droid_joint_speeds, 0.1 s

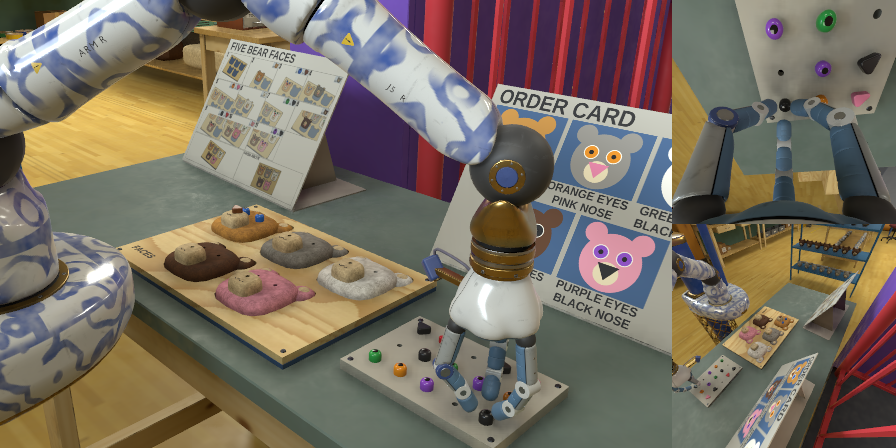R joints 49 52 -11 76 11 54 -26, 372 -472 45, -1 0 -100, 80 -60 0, 18, tips 0 -17 146, 15 8 146, -15 9 147. Torso joints 580. Base. Camera -158 -793 488, 64 66 -38, 72 -69 0

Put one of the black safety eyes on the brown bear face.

[0.00, 0.08, 0.01, -0.01, 0.01, -0.07, 0.01, 0.87, 0.000, 0.000, 0.000, 0.000, 0.000, 0.000, 0.000, 0.000, 0.000, 0.000, 0.000, 0.000, 0.00]
